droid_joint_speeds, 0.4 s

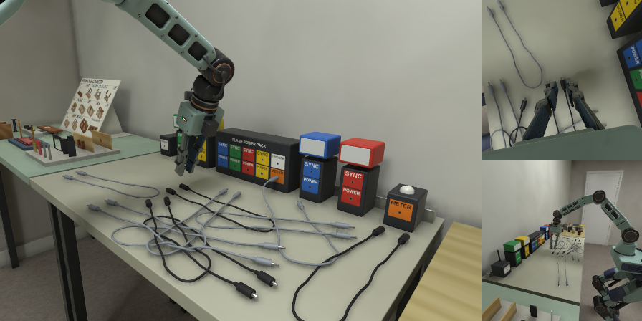R joints 12 41 13 81 19 62 -102, 606 80 68, 0 42 -91, 100 0 1, 22. Torso joints 222. Base. Camera 115 -565 312, 71 65 -27, 68 -74 2

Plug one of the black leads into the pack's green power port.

[0.01, 0.10, 0.01, 0.06, 0.00, -0.15, -0.06, 0.84, 0.000, 0.000, 0.000, 0.000]
